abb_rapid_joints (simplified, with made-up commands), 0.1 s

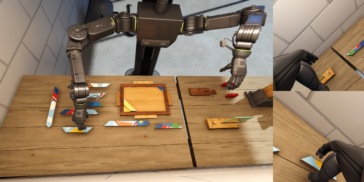R joints 104 55 -119 74 80 -41 36, 650 -403 67, 3 -1 -100, 99 -15 3, 46, tips 13 10 105, 20 69 105, 5 69 105, -8 34 55, -18 33 50. L joints 151 59 -125 107 -82 73 -137, 501 278 313, 0 0 -100, -100 0 0, 81, tips 13 10 103, 18 -89 104, 3 -90 105, -11 -90 102, -24 -88 86. Torso joints 614. Base. Camera 863 -179 826, -48 6 -87, 0 100 7
T_ROB_R: MoveAbsJ [104.3,55.3,-119.3,74.5,80.1,-41.4,36.3], v10, fine, tool0;
T_ROB_R: g_MoveTo 46.2;
T_ROB_R: Set_thumb [12.6,9.9,104.5];
T_ROB_R: Set_index [19.9,68.7,105.4];
T_ROB_R: Set_middle [5.4,68.8,105.2];
T_ROB_R: Set_ring [-7.9,33.7,55.3];
T_ROB_R: Set_little [-17.6,32.9,50.0];
T_ROB_L: MoveAbsJ [150.8,58.7,-125.4,106.8,-82.4,72.5,-136.9], v10, fine, tool0;
T_ROB_L: g_MoveTo 80.6;
T_ROB_L: Set_thumb [12.7,10.3,103.3];
T_ROB_L: Set_index [17.7,-89.0,104.3];
T_ROB_L: Set_middle [3.4,-89.5,105.2];
T_ROB_L: Set_ring [-10.5,-90.1,102.1];
T_ROB_L: Set_little [-23.7,-87.9,85.7];
Set_torso [614.2];
Set_base [0.0,0.0,0.0];

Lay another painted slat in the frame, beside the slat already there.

T_ROB_R: MoveAbsJ [95.7,50.8,-111.2,53.7,100.1,-41.2,4.3], v1000, fine, tool0;
T_ROB_R: g_MoveTo 46.3;
T_ROB_R: Set_thumb [12.8,10.6,104.8];
T_ROB_R: Set_index [19.9,68.9,105.4];
T_ROB_R: Set_middle [5.3,69.2,105.1];
T_ROB_R: Set_ring [-8.0,33.8,55.4];
T_ROB_R: Set_little [-17.4,32.9,50.0];
T_ROB_L: MoveAbsJ [150.7,58.7,-125.5,106.7,-82.4,72.5,-136.9], v10, fine, tool0;
